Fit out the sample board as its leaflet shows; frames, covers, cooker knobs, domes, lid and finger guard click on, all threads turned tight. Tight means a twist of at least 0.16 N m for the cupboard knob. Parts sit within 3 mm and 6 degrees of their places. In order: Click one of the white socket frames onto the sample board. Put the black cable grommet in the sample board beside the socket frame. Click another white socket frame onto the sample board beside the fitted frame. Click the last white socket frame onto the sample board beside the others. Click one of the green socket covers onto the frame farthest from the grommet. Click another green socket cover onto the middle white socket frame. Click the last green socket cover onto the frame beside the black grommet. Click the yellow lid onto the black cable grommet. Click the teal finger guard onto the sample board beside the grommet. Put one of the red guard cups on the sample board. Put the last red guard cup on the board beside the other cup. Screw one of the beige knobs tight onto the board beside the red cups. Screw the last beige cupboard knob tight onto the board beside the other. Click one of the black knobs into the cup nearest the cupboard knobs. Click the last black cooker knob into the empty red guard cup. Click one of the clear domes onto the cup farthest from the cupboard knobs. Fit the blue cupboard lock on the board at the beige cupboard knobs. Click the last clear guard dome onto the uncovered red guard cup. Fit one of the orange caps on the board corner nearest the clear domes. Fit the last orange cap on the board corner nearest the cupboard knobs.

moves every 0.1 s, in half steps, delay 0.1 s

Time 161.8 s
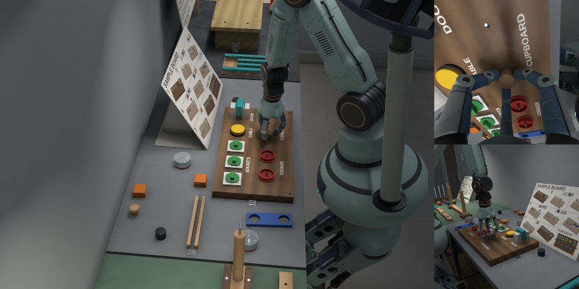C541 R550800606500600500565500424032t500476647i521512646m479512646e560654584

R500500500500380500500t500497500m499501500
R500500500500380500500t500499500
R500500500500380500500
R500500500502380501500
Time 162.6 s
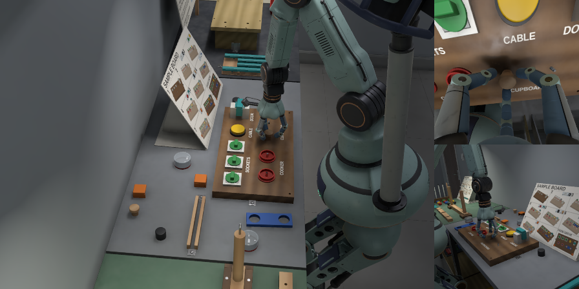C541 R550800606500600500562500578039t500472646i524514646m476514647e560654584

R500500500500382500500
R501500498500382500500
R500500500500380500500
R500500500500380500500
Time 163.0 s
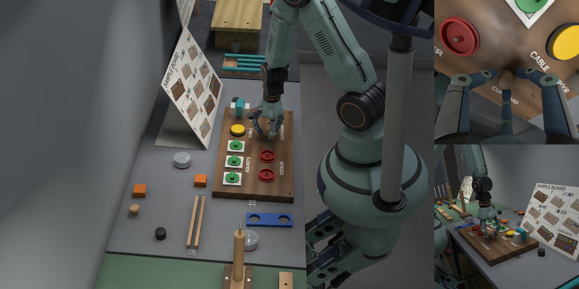C541 R550800606500600500478500597039t500472646i524514646m476514647e560654584

R500500500500380500500
R500500500501380498500
R500500500501382498500
R500500500500382500500
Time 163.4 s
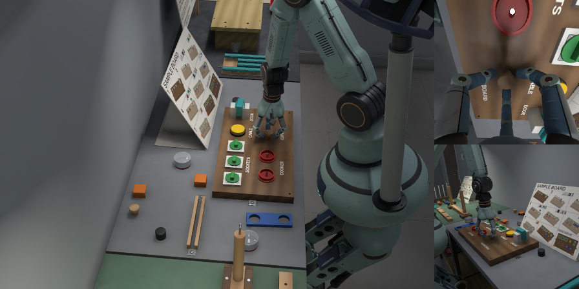C541 R550800606500600500415500553039t500472646i524514646m476514647e560654584

R500500500500380500500
R500500500501380498500
R500500500501380498500
R500500500500382500500
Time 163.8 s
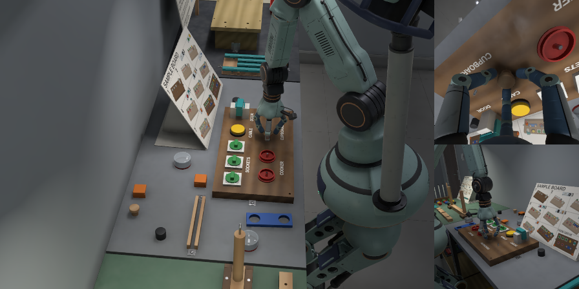C541 R550800606500600500406500467039t500472646i524514646m476514647e560654584

R500502500500382500500
R503502500500382500500
R501500498500388500500
R500500500500430500500
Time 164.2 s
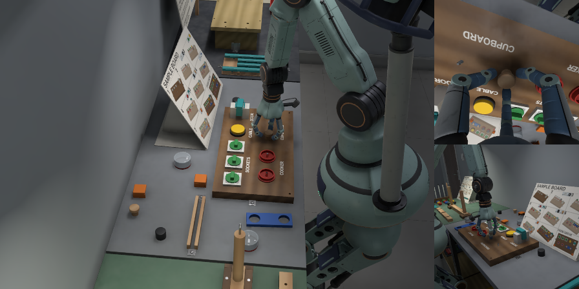C541 R550800606500600500477500403039t500472646i524514646m476514647e560654584

R500500500500476500500
hold
hold
Rt500506500i495497500m505497500
Rt500503499i498499499m502499499
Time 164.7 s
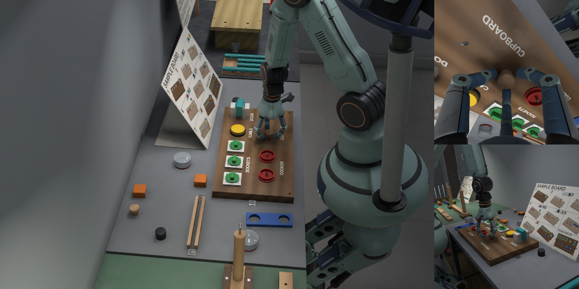C541 R550800606500600499509499400039t500472646i524514646m476514647e560654584

Rt500508497i489494496m511494496
Rt500504500i496498500m504498500
Rt500498501i498499501m499500501
Rt500504499i494497498m506496498
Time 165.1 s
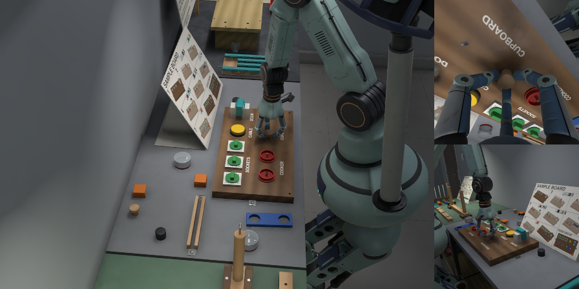C541 R550800606500600500508499400028t500477646i519511646m481511646e560654584

Rt500513494i484491491m517490491
Rt500517492i480489488m521488488
R499500502500508500500
R500500500500550500500i481489489m519488488
R500500500500594500500t500516492i480489488
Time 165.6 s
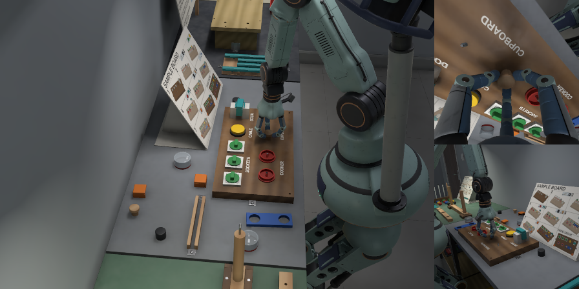C541 R550800606500600499501499400025t500478645i518510645m483511645e560654584

R500498500500616500500t500517492i479488487m521487487
R500498500500620500500t500518491i478487486m522487486
R500500500500620500500m522486486
R502500501500618500500
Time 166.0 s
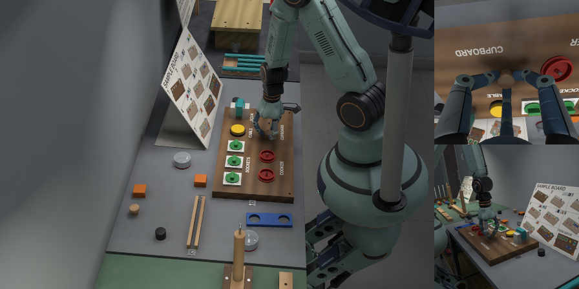C541 R550800606500600500426500433025t500478645i518510645m483510645e560654584

R502498501500620500500
R501500498499620502500
R501500498499620502500
R501498498498620499500
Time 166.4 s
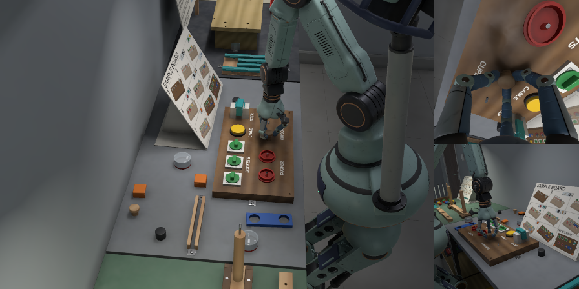C541 R550800606500600500401500516025t500479645i517510645m483510645e560654584

R501500498498620499500
R501500498500618500500
R501498498499620502500
R501500498499620502500
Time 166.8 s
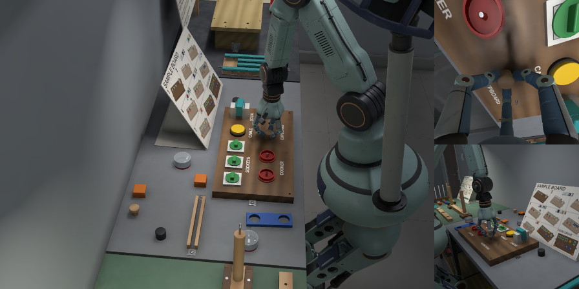C541 R550801607501600500442500581025t500479645i517510645m483511645e560654584

R500500497500620500500
R500498497500620500500
R500500497499620502500
R500500497499620502500
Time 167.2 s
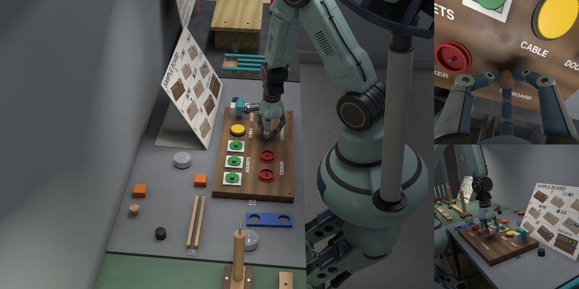C541 R550801607500600500538500592025t500479645i517510645m483511645e560654584

R498498499500620500500
R498500499500618500500
R498500499499620502500
R498500499499620502500t500517492m521485486
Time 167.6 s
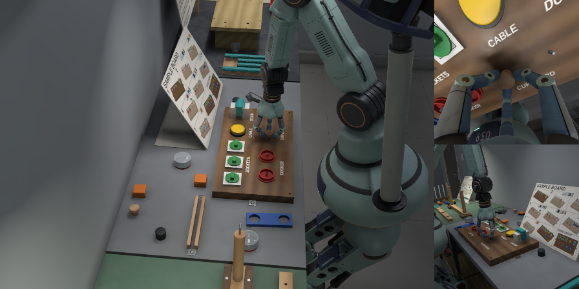C541 R550801606500600500596500528025t500479645i518510645m483511645e560654584

R498500499500620500500
R498500499500620500500
R497500500500620500500
R497500500500612500500
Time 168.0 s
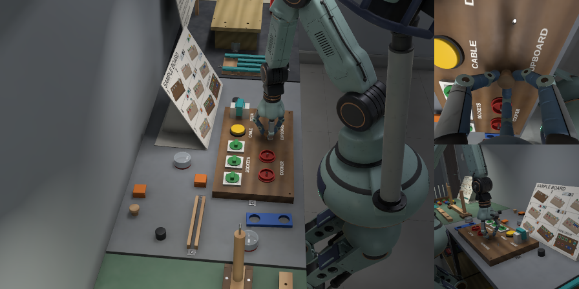C541 R550801606500600500588500452025t500479645i518510645m483510645e560654584

R499500502500568500500
R499500502500526500500
hold
hold
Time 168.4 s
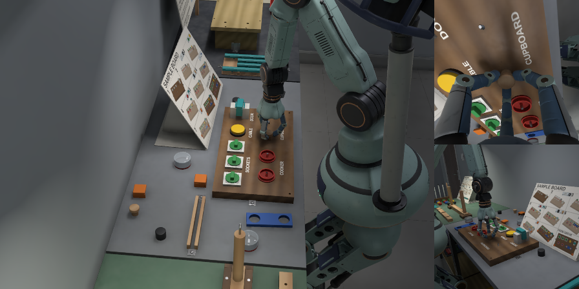C541 R550801606501600500550500413025t500479645i517510645m483510645e560654584

R500500500500496500500t500513494i483490490m516488490
Rt500505498i494496497m506496497
R499500502500496500500t500499500i501500500m499501500
R499500502500488500500t500497500i503501500m498502500
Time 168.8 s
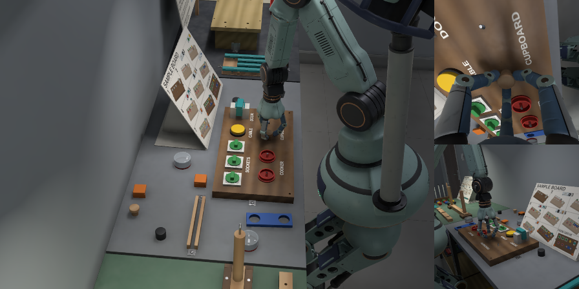C541 R550801606501600500551499414026t500478645i518510645m482510645e560654584

R500500500500448500500
R500500500500404500500
R500500500500384500500t500501500
R500500500500382500500t500501500
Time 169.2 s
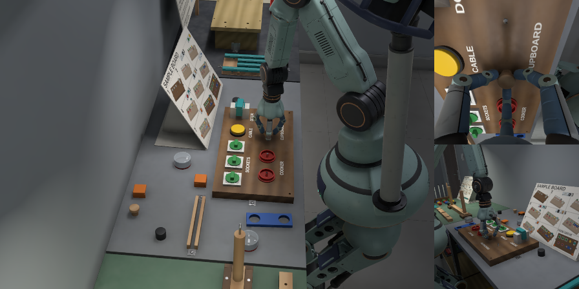C541 R550801606501600500586499448032t500475645i521511645m480512645e560654584

R500500500500380500500
R500500500500382500500
R500500500500382500500
R500500500500382500500
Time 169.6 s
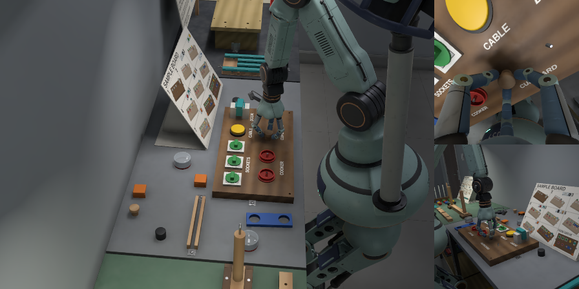C541 R550801606501600500594499535031t500476645i521511645m480512645e560654584

R500500500500382500500
R500500500500382500500
R500500500500380500500
R500500500500380500500
